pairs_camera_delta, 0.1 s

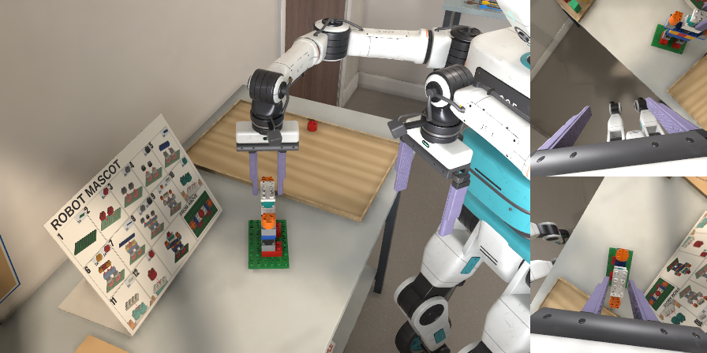R 6 26 1279, 1 78 62, -100 2 -1, 44. L 299 56 1085, 0 78 63, -42 -57 71, 128. Base. Camera 1001, 0 -78 -63

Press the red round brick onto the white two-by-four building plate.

R: position x=+1 y=-15 z=-8 rotation rx=-0.1 ry=+0.0 rz=+0.0 | L: position x=+0 y=+0 z=+0 | base forward=+0 left=+0 turn_left=+0.0
